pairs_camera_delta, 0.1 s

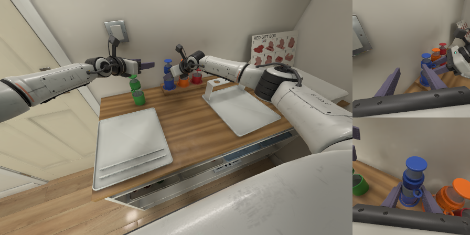R -42 -254 727, -50 -4 87, 78 -47 42, 56. L -158 -278 601, 39 -44 81, 91 31 -27, 72. Base. Head -20 49. Camera 1345, 0 -66 -75

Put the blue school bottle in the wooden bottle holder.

R: position x=+0 y=+5 z=+6 grip=-10 | L: position x=+0 y=+0 z=+0 | base forward=+0 left=+0 turn_left=+0.0
